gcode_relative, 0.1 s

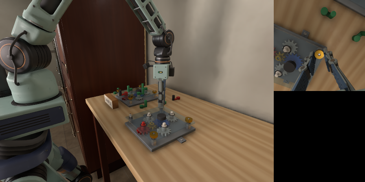R 491 -141 65, 0 0 -100, 81 59 0, 25. Base. Camera 61 -583 332, 52 79 -32, 82 -56 -4

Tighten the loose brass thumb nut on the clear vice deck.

G91 G1 X-0.2 Y-0.2 Z1.0 A0.1 B-0.1 C-12.3 S16.2
